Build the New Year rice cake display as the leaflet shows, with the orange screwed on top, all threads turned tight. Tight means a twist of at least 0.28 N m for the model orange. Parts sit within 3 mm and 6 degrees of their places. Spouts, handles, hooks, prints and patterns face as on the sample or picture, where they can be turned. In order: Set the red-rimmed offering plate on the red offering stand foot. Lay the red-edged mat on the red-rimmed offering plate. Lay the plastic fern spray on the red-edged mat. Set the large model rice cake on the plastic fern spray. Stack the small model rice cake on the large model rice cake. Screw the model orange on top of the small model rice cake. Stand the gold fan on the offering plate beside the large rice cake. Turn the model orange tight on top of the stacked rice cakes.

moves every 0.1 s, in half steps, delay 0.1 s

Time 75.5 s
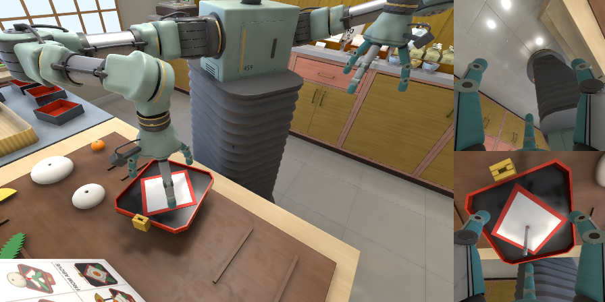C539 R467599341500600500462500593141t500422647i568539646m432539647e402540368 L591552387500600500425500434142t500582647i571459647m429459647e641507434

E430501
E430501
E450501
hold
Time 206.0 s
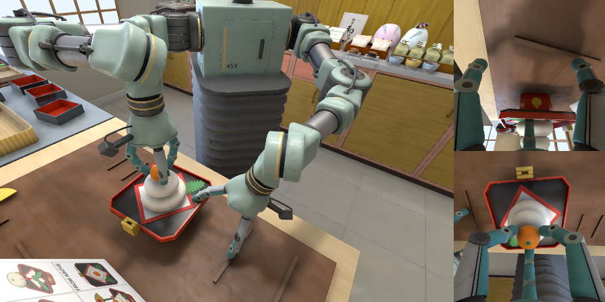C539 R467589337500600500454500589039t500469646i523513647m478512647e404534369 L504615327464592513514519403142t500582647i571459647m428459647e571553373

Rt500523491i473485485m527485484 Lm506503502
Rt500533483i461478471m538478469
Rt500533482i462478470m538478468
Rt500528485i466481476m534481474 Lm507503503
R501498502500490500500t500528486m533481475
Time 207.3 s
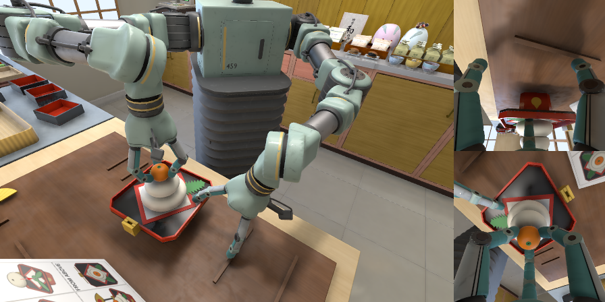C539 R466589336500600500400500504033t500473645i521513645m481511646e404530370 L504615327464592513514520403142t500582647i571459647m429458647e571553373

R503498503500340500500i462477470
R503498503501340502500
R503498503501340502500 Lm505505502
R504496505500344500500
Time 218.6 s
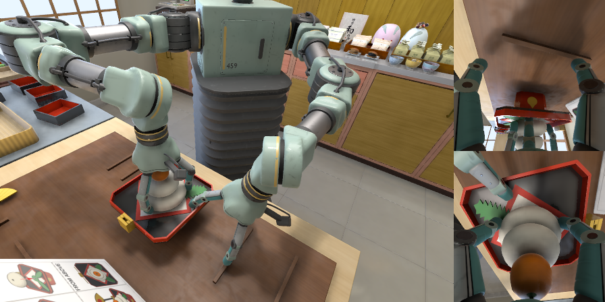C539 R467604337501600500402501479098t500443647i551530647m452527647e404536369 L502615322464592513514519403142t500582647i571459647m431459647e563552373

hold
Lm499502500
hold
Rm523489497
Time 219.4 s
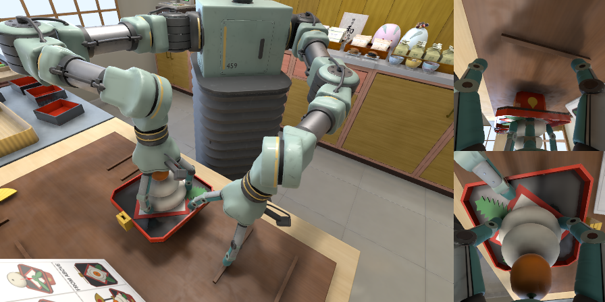C539 R467604337501600500402501479098t500443647i551530647m452527647e404536369 L502615322464592513514519403142t500582647i571459647m429461647e563552373

L508500516
L507498519m502499501
L506498522m503499501
L507498521m504499501
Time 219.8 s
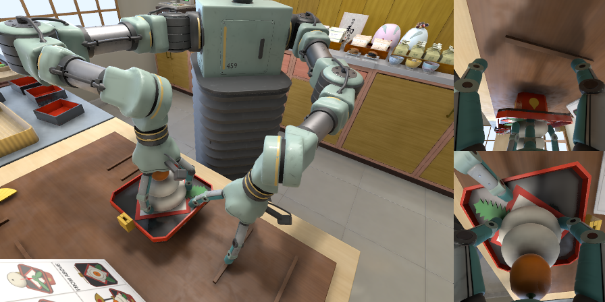C539 R467604337501600500402501479098t500443647i551530647m452527647e404536369 L503615324464592513515519403142t500582647i571459647m427460646e566553373

L507498519
L505498520
L504496518m504500501
L504494514
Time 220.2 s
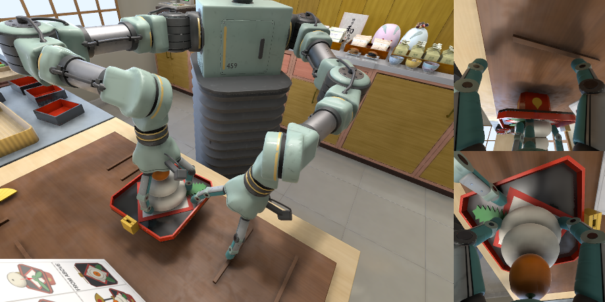C539 R467604337501600500402501479098t500443647i551530647m452527647e404536369 L504615326464592513515519403142t500582647i571459647m428459646e570553373

L502492508m504500502
hold
L502494504
hold
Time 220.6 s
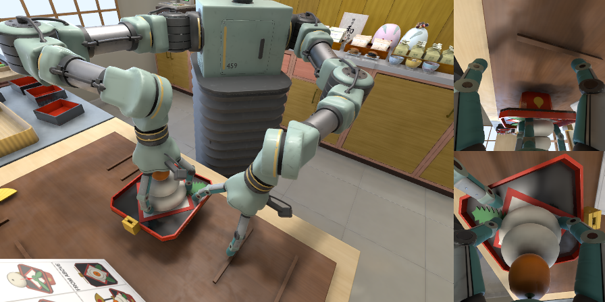C539 R467604337500600500402501479098t500443647i551530647m452527647e404536369 L504615327464593513515519403142t500582647i571459647m430458647e571553373

hold
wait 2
L503496507m501501500
hold
hold
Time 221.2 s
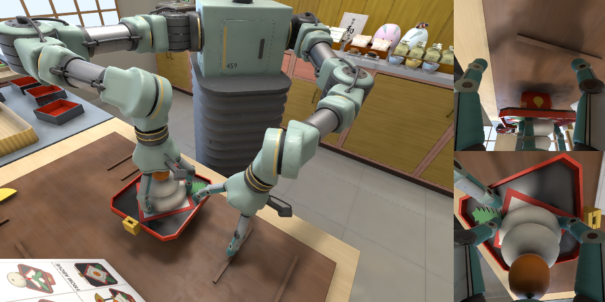C539 R467604337500600500402500479098t500443647i551530647m452527647e404536369 L504614328465593513515519403142t500582647i571459647m430458647e572552373

L503496505m500501500
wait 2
L500498500m499500500
R502496504 L498498496
L497498495
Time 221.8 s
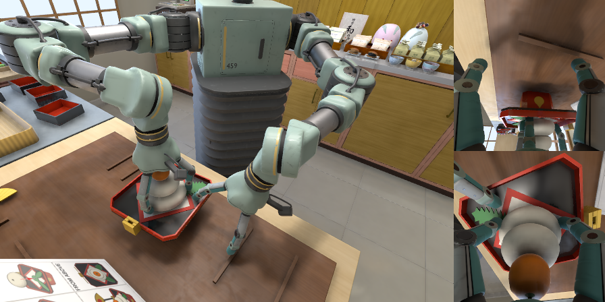C539 R467604337500600500402500479098t500443647i551530647m452527647e404536369 L504614328465593513515519403142t500582647i571459647m430459647e572552373

L497498495
L497498495
Ri477490498 L499498494
L498498492
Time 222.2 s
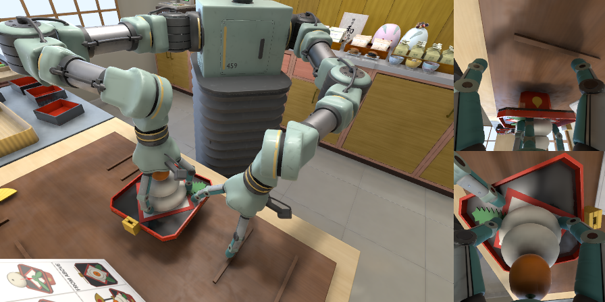C539 R467605337500600500402500479098t500443647i551530647m452527647e404536369 L504614326465593513514519403142t500582647i571459647m429459647e570552373

L499498494
R501494502 L498498496
hold
hold
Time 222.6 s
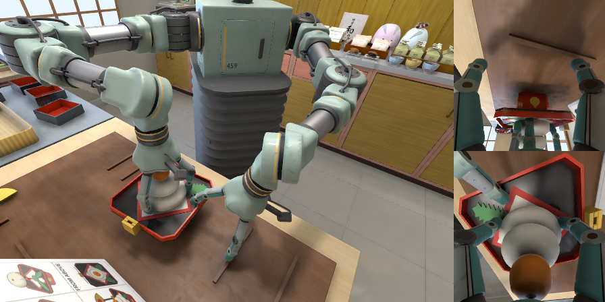C539 R467605337500600500402500479098t500443647i551530646m452527647e404536369 L503615325465593513514519403142t500582647i571459647m429459647e567552373

hold
L500496500
L498496496
hold
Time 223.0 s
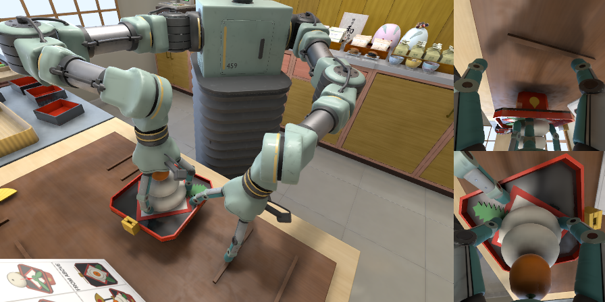C539 R467605337500600500402500479098t500443647i551530646m452527647e404536369 L503615324464593513514519403142t500582647i571459647m429459647e567552373

hold
Lm501500500
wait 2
R502496504t500508500i488495500m512495500 L503498505
Rt500501500i500500501m500500501 L503500505
R502498504t500498500i501501500m499501500 Lm499500500
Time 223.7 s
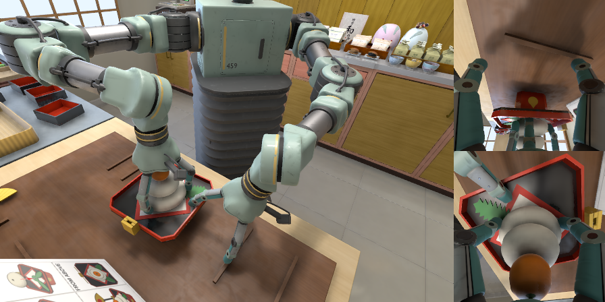C539 R467605337500600500402500479099t500443647i551530647m451528647e404536369 L503615323465593513514519403142t500582647i571459647m429459647e565552373

Rt500497500i502501500m498501500 L503502507
R501496502t500496500i503501500m497501500
R501494502t500495500i504502500m495503500 Lm501501500
Ri503501500
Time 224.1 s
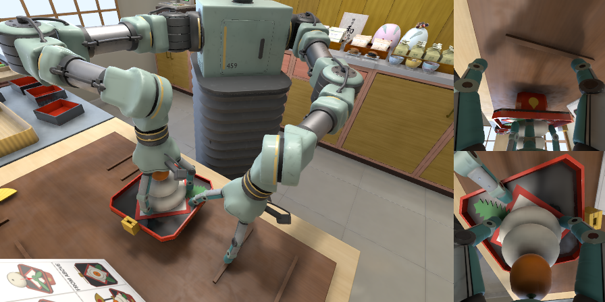C539 R467604337500600500402500479106t500439647i554532647m449529647e404536369 L503615324464593513515519403142t500582647i571459647m427459646e566552373

Rt500498500i500500499 Lm502501501
Ri499499500
R502496504 Lm503501501
hold
Lm503501501
hold
L502498504m503501502
R501496502t500504500i497498500m503499500 Lm504501502
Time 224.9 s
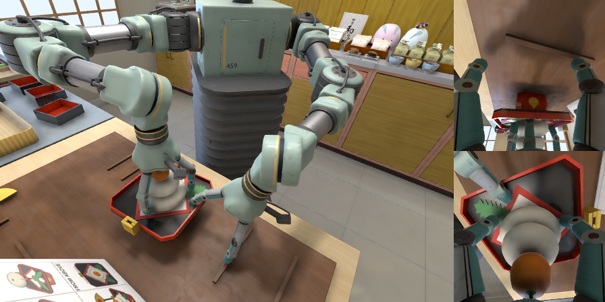C539 R467604337500600500402500479111t500436647i555532647m445531647e404536369 L503615324464592513514519403142t500582647i571459647m428459646e566553373

R501488502t500512500i490494500m510495500
R501478502i490494500
R503468501t500508500i500501500m510494500
R503460501t500501500i491495500 Lm504502502
R503456501498488501500t500505500i485492499m514492499
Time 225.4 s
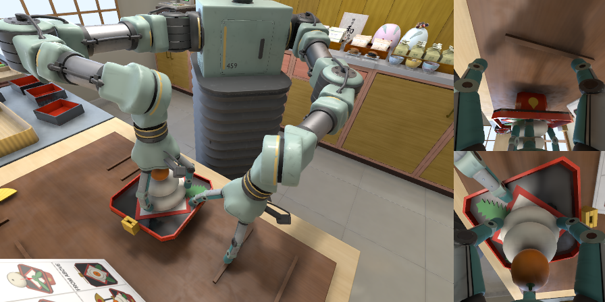C539 R467602337500600500402501479096t500446647i550529647m452528647e404535369 L503615324464592513514519403142t500582647i571459647m428458646e566552373

R503458501498472501500i487492499m509495499 Lm504502502
R503462501499448503500t500509499i489493498m510494498
R503470503501444502500t500512499i488493498m512493498
R503480503500458500500t500513498i486492497m513492497 Lm504503502
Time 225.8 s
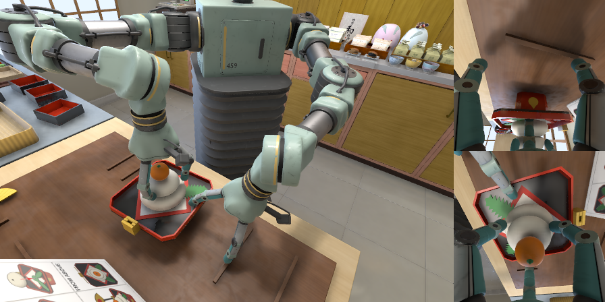C539 R467596337500600499406500467075t500451647i538522646m462522646e404531369 L503615324464592513514519403142t500582647i571459647m429458647e566552373

Rt500509499i489494498m511494498
Rt500503500i495497500m506497500 Lm504503501
Ri496497500
R501498502m505497499
